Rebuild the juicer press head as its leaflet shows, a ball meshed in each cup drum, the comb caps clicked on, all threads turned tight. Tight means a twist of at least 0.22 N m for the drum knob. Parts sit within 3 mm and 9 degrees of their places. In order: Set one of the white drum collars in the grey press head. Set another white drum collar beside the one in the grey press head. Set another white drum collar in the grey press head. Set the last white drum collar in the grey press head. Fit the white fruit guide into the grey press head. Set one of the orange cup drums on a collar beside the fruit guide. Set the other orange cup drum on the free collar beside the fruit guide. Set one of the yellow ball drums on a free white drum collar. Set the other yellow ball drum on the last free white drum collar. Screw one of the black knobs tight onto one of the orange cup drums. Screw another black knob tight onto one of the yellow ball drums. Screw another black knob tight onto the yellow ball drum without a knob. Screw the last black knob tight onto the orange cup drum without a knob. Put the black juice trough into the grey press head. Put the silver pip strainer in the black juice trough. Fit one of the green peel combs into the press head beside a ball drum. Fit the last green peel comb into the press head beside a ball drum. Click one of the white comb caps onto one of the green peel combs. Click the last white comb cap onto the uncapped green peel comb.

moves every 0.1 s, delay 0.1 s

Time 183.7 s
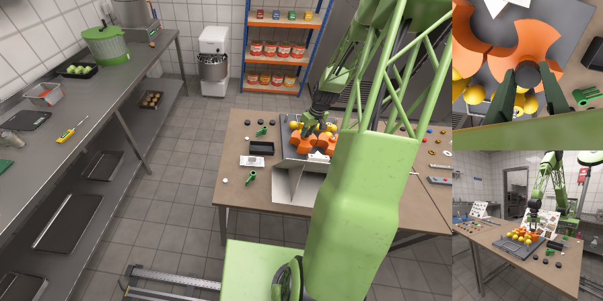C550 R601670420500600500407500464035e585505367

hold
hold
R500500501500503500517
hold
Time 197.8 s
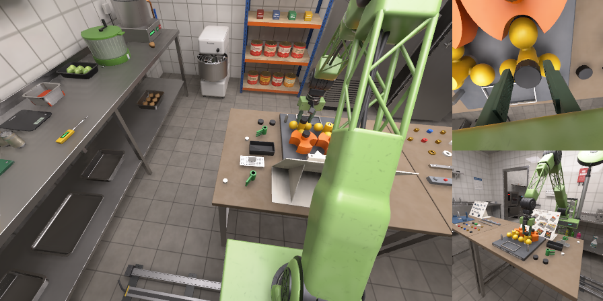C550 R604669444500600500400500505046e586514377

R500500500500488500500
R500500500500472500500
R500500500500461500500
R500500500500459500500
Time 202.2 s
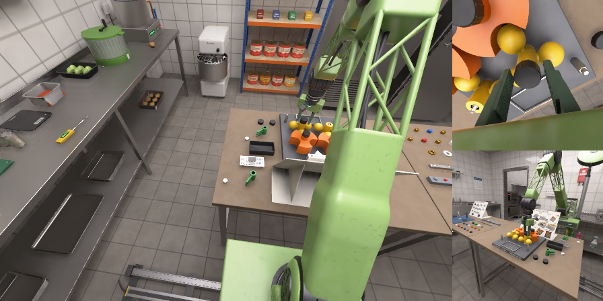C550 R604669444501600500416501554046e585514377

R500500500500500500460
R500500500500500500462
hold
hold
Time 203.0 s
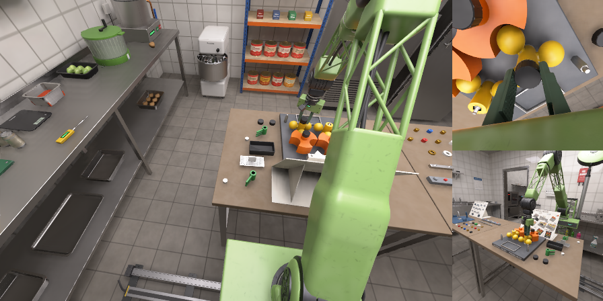C550 R604669444500600500421500561034e585514377

R500500500500541500500
R500500500500541500500
R500500500500541500500
R500500500500541500500
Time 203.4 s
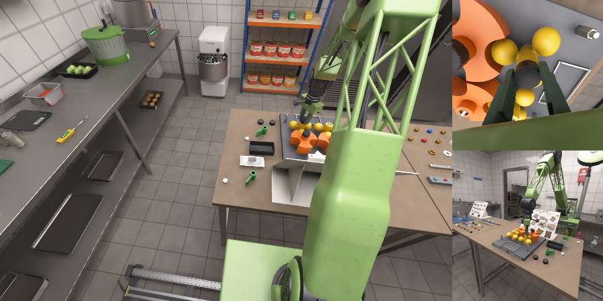C550 R604670444500600500468500595034e586514378

R500500500500541500500
R500500500500541500500
R500500500500541500500
R500500500500541500500
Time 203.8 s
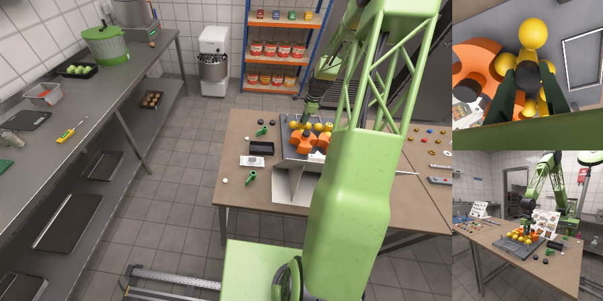C550 R604670444500600500528500596034e586514378

R500500500500541500500
R500500500500541500500
R500500500500541500500
R500500500500541500500
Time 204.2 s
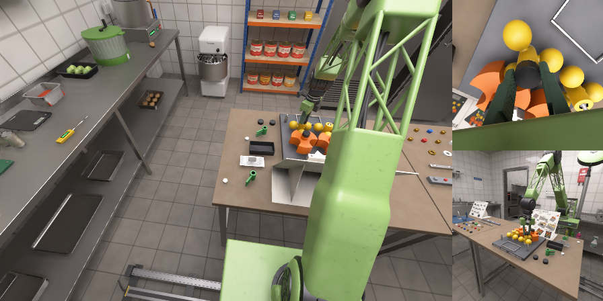C550 R604670444500600500578500563034e586514378

R500500500500541500500
R500500500500541500500
R500500500500541500500
R500500500500541500500
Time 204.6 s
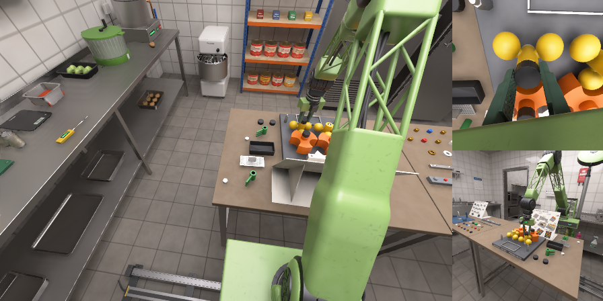C550 R604670444500600500599500514034e586514378

R500500500500541500500
R500500500500541500500
R500500500500541500500
R500500500500541500500
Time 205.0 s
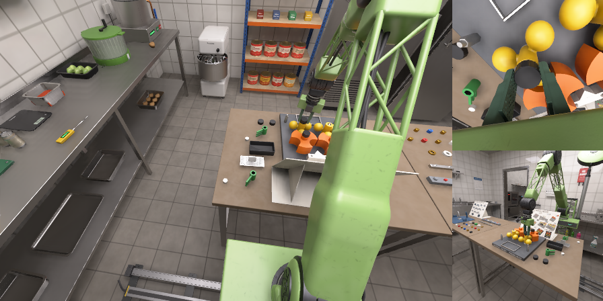C550 R604670444500600500586500448034e586514377

R499500500500541500500
R499500500500541500500
R500500500500541500500
R500500500500541500500
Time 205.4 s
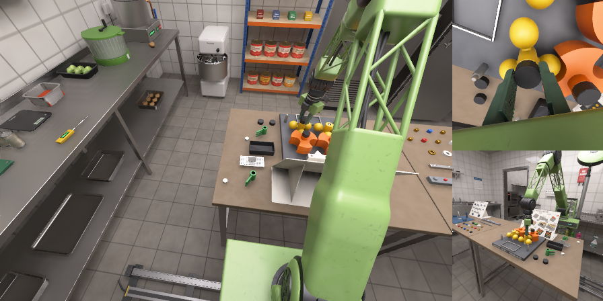C550 R604670444500600500541501409034e586514377

R500500500500541500500
R499500500500541500500
R499500500500541500500
R499500500500541500500
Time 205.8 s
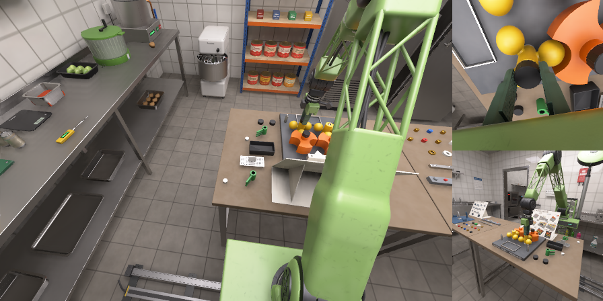C550 R604670444500600501481501402034e586514377

R500500500500541500500
R500500500500541500500
R499500500500541500500
R499500500500541500500
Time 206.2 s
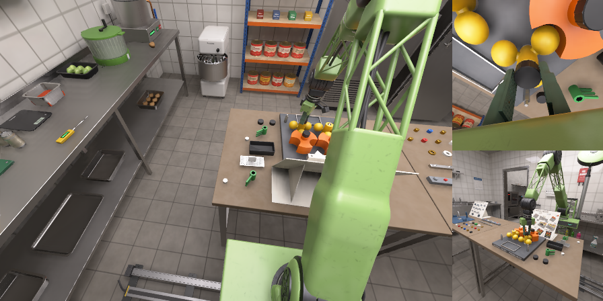C550 R604670444501600501429501430034e586514377

R499500500500541500500
R500500500500541500500
R500500500500537500500
R500500500500523500500
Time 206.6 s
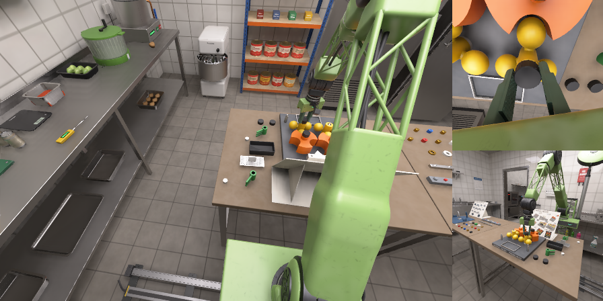C550 R604670444501600500401501484034e585514378

hold
hold
R500500500500500500512
hold
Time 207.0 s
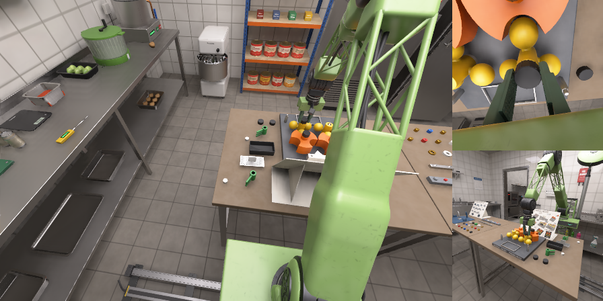C550 R604670444501600500400501504034e585514378

hold
hold
hold
R500500500500489500500
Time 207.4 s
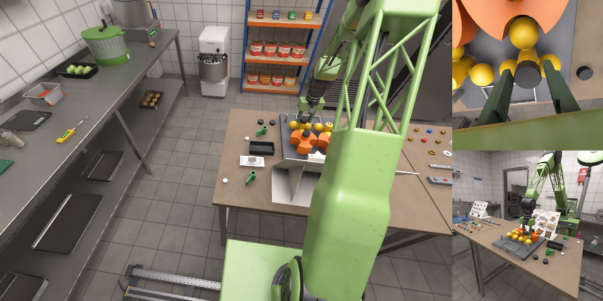C550 R604670444501600500400501504046e585514378

R500500500500473500500
R500500500500462500500
R500500500500459500500
R500500500500459500500
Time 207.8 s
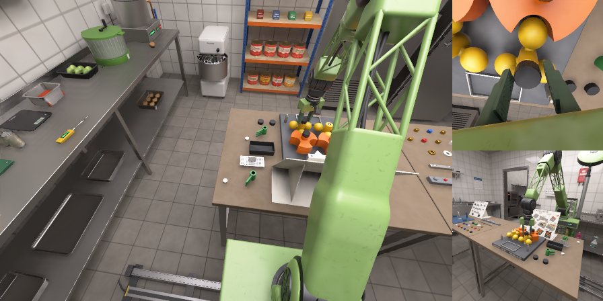C550 R604670444501600500407501463046e585514377

R500500500500459500500
R500500500500459500500
R499500500499459500500
R499500500499459500500
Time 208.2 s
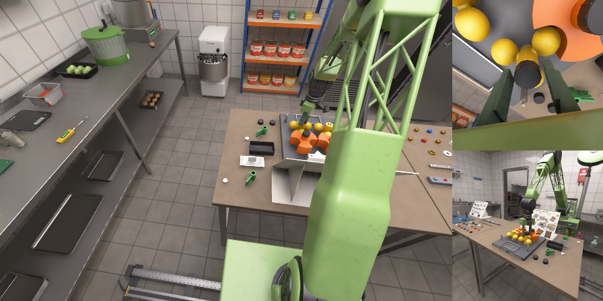C550 R604670444501600501445501417046e586514377

R500500500500459500500
R501500500500459500500
R500499500500459500500
R499500501500459500500
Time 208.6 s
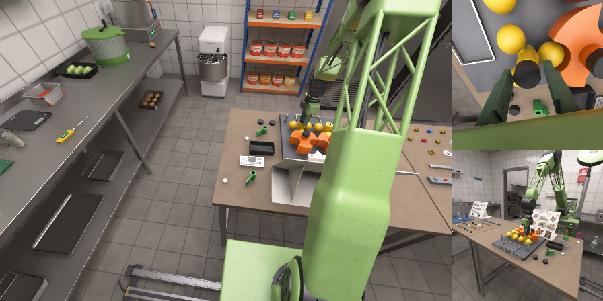C550 R604670444500600500502500400046e586514377

R500500500500460500500
R500500500500460500500
R500500500500459500500
R500500500500459500500
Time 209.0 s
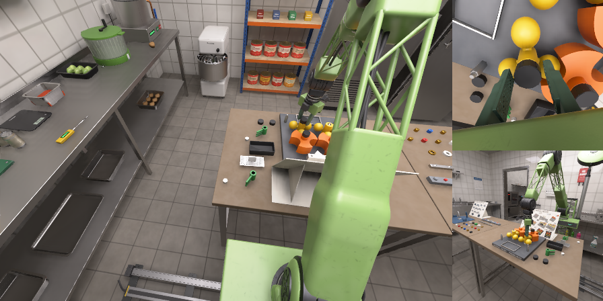C550 R604670444500600501552500415046e586514377

R500500500500459500500
R500500500500459500500
R500500500499459500500
R500500500499459500500
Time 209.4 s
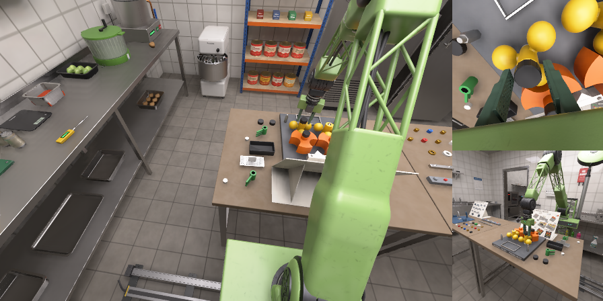C550 R604670444500600501595500467046e586514377

R500500500500459500500
R500499500500459500500
R500500500500459500500
R500501500500459500500
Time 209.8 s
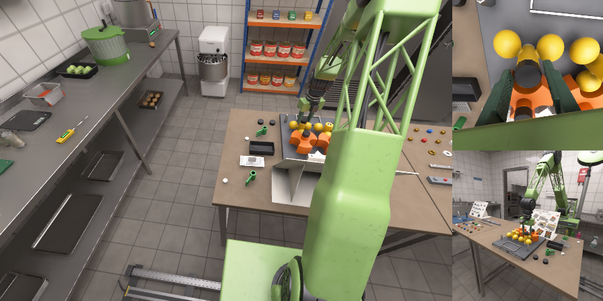C550 R604670444500600500596500527046e586514378

R500500500500459500500
R500500500500459500500
R500500500500459500500
R500500500500459500500
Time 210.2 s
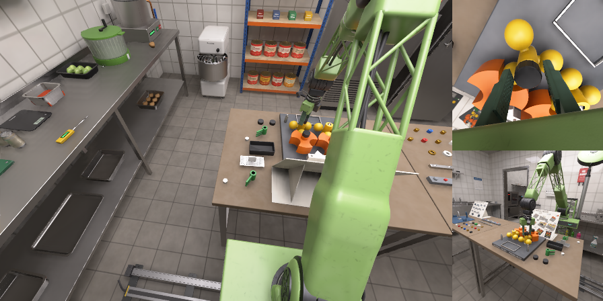C550 R604670444500600500563500578046e586514378

R500500500500459500500
R500500500500459500500
R500500500500459500500
R500500500500459500500
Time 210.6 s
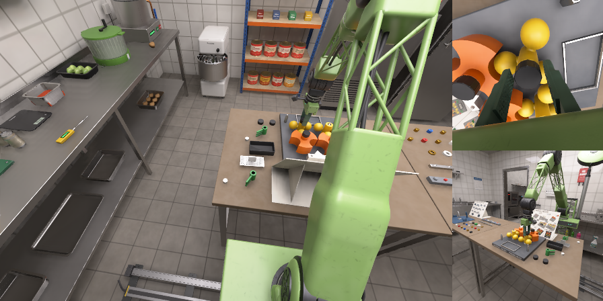C550 R604670444500600500507500600046e586514378

R500500500500459500500
R500500500500459500500
R500500500500459500500
R500500500500459500500
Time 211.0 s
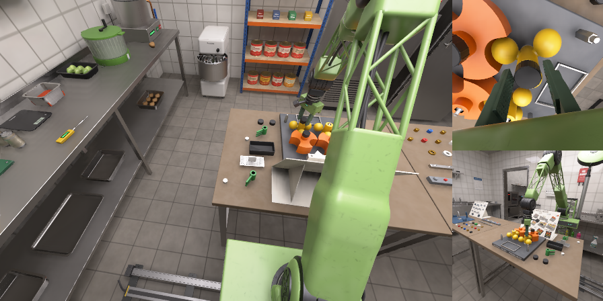C550 R604670444500600500449501586046e585514378

R500500500500460500500
R500500500500473500500
R500500500500489500500
hold
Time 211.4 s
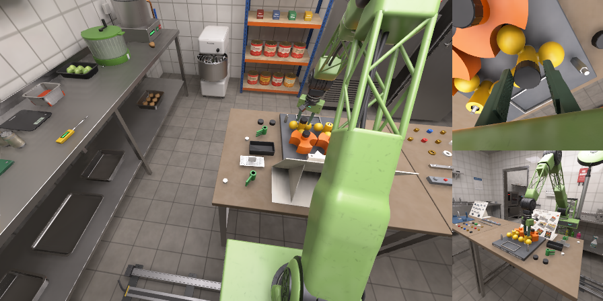C550 R604670444500600500415501553046e585514378

hold
R500500500500501500460
R500500500500500500460
R500500500500500500460
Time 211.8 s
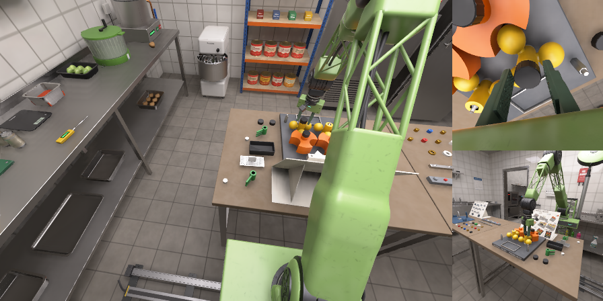C550 R604670444500600500415501553046e585514378

R500500500500500500464
hold
hold
R500500500500507500500
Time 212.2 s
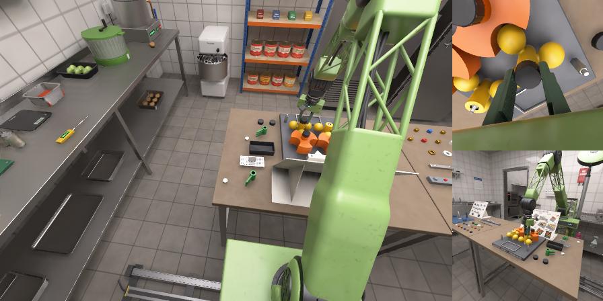C550 R604670444500600500415501553034e585514378

R500500500500522500500
R500500500500535500500
R500500500500540500500
R500500500500541500500
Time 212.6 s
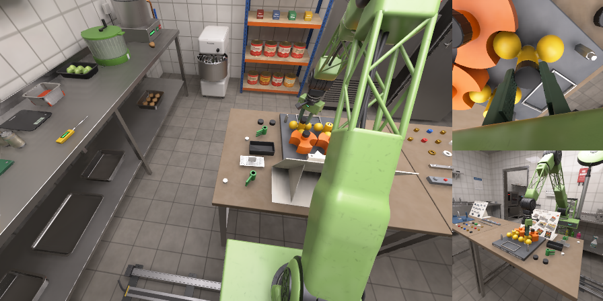C550 R604670444500600500440501580034e585514378

R500500500500541500500
R500500500500541500500
R500500500500541500500
R500500500500541500500
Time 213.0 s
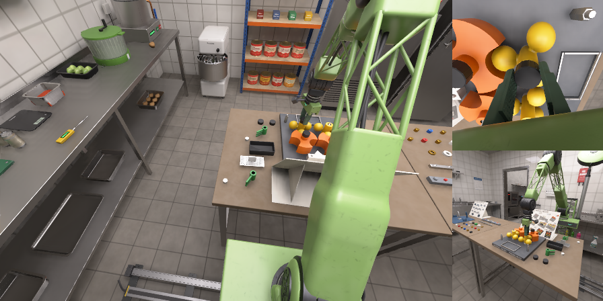C550 R604670444500600499496501600034e586514378

R500500500500541500500
R500500500500541500500
R500500500500541500500
R500500500500541500500
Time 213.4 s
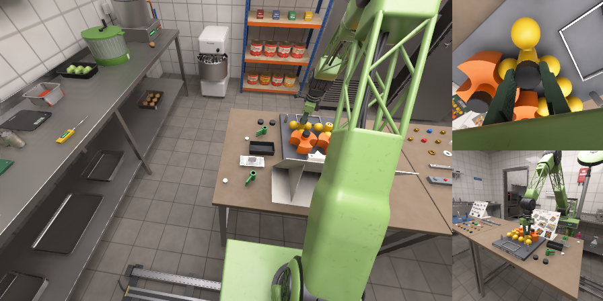C550 R604670444500600500554501584034e586514378

R500500499500541500500
R500500499500542500500
R500500499500542500500
R500500499500541500500
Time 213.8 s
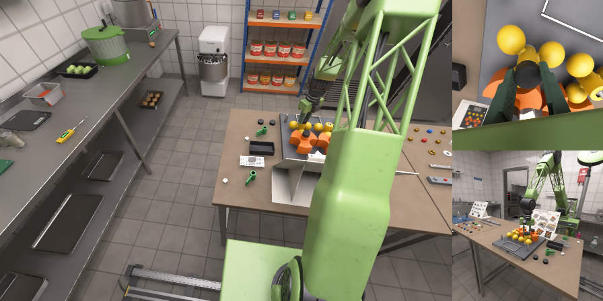C550 R604670444499600500593501537034e586514378

R500500499500541500500
R500500499500541500500
R500500499500541500500
R500500499500541500500
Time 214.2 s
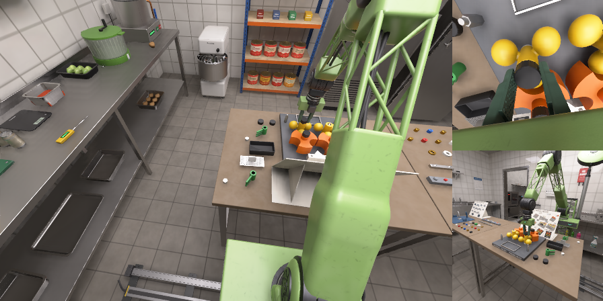C550 R604670444499600500599501485034e586514378

R500500499500541500500
R499500499500541500500
R499500499500541500500
R499500499500541500500
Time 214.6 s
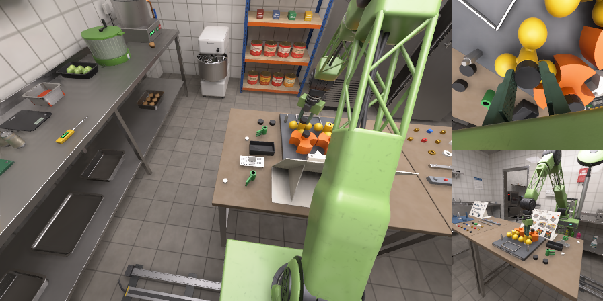C550 R604670444500600501567501426034e586514378

R499500499500541500500
R499500500500541500500
R499500500500541500500
R499500500500541500500
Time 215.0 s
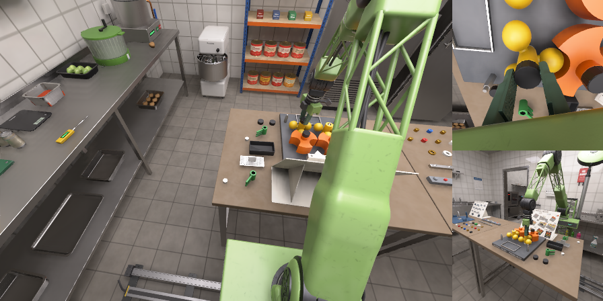C550 R604670444500600501513501401034e586514378

R499500500500541500500
R499500500500541500500
R499500500500541500500
R499500500500541500500
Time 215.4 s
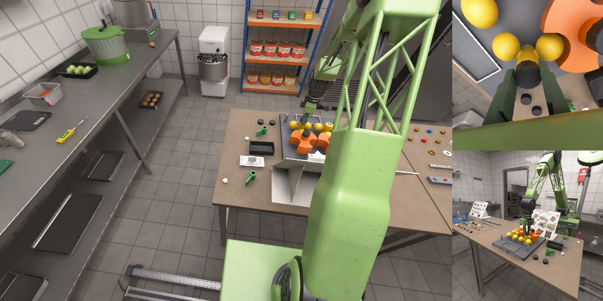C550 R604670444500600501454501411034e586514378

R499500500500541500500
R499500500500541500500
R499500500500541500500
R499500500500541501500
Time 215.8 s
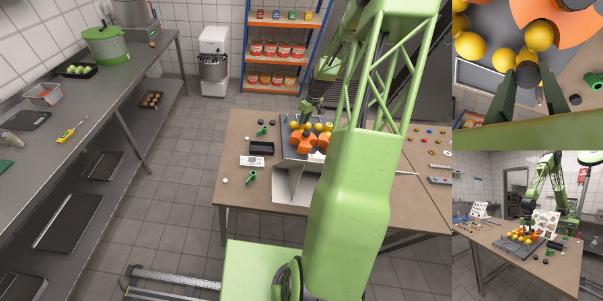C550 R604670444501600500411501454034e585514378

R499500500500541501500
R500500500500532500500
R500500500500516500500
hold
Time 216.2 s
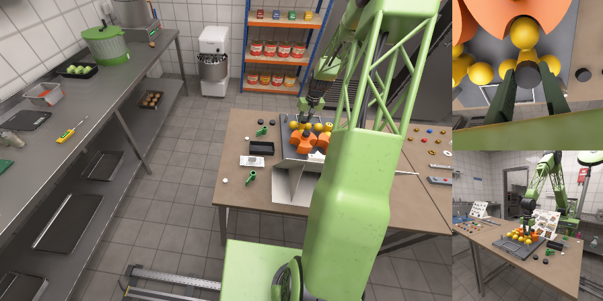C550 R604670444501600500400501503034e585514378

hold
R500500500500499500512
hold
hold
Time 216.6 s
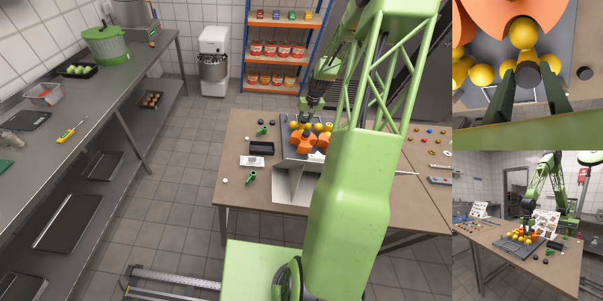C550 R604670444501600500400501504043e585514378

hold
R500500500500498501500
R500500500500484500500
R500500500500468500500
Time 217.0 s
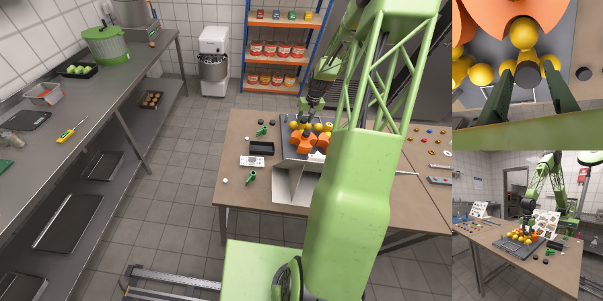C550 R604670444500600500400500500046e586514378

R499500501500460500500
R500500500500459500500
R500500500500459500500
R500500500500459500500
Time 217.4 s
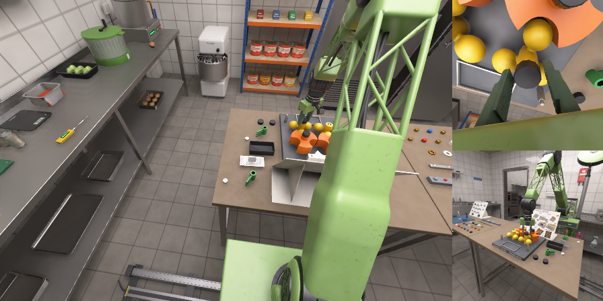C550 R604670444500600500416501445046e586514378

R500500500500459500500
R500500500500459500500
R500500500500460500500
R500500500500460500500
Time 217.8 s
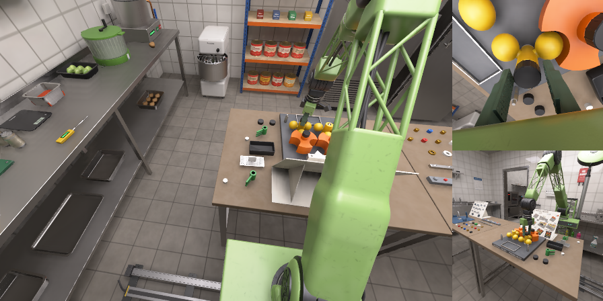C550 R604670444500600501463501407046e586514378

R500500500500459500500
R500500500500459500500
R500500500500459500500
R500500500500464500500
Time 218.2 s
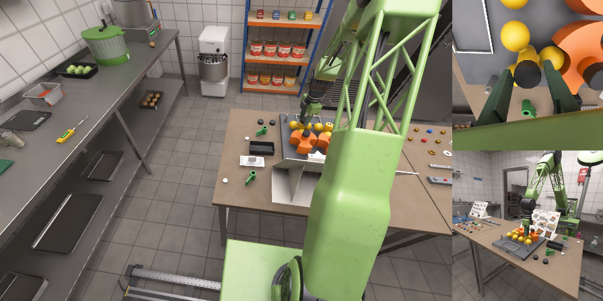C550 R604670444500600501522501402046e586514378

R500500500500479500500
R500500500
hold
hold
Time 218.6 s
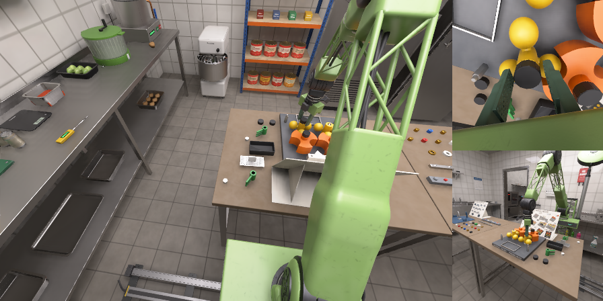C550 R604670444500600501547501412046e586514378

R500500500500500500460
R500500500500500500460
R500500500500500500460
R500500500500500500490
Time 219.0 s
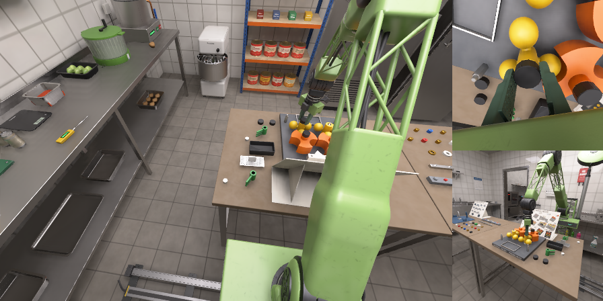C550 R604670444500600501547501412035e586514378

R500500500500500500490
R500500500500500500490
R500500500500505500500
R500500500500520500500
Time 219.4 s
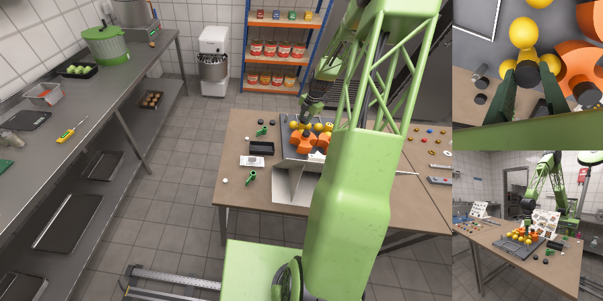C550 R604670444500600501546501411034e586514378

R500500500500534500500
R500500500500540500500
R500500500500541500500
R500500500500541500500
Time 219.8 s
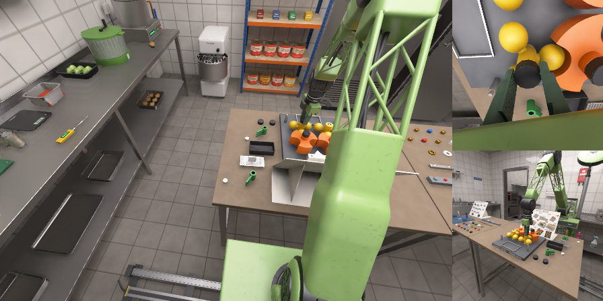C550 R604670444500600501507501400034e586514378

R500500500500541500500
R500500500500541500500
R500500500500540500500
R500500500500536500500
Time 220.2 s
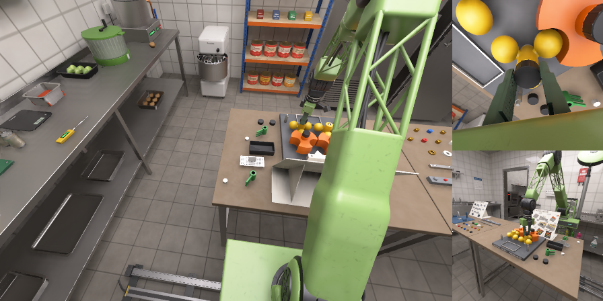C550 R604670444500600501442501418034e586514378

R500500500500531500500
R500500500500524500500
R500500500500519500500
R500500500500515500500
